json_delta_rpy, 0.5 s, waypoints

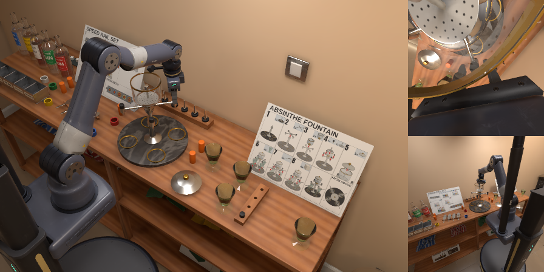R 600 -27 235, 0 0 -100, 71 70 0, 42. Base. Camera -373 -870 1290, 58 41 -71, 58 -82 0

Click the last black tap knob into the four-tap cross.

{"arm": {"position": {"x": -2.0, "y": -4.9, "z": 26.6}, "rotation": {"roll": 0.4, "pitch": 0.5, "yaw": -0.5}}, "base": {"forward": 0.0, "left": 0.1, "turn_left": 0.0}}
